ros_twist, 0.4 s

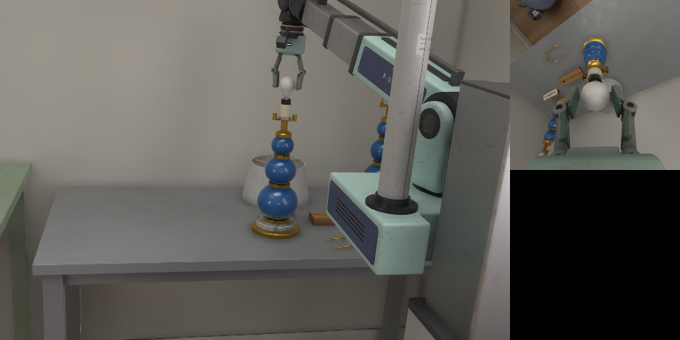R 680 187 1156, 0 0 -100, 45 89 0, 53. Base. Camera -983 609 1412, 94 -20 -29, -18 -98 7

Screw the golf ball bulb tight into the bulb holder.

twist: {linear: {x: 0.000, y: 0.000, z: 0.000}, angular: {x: 0.00, y: 0.00, z: 2.21}}
gripper: {position: 0.053}
cmd_vel: {linear: {x: 0.000, y: 0.000}, angular: {z: 0.000}}
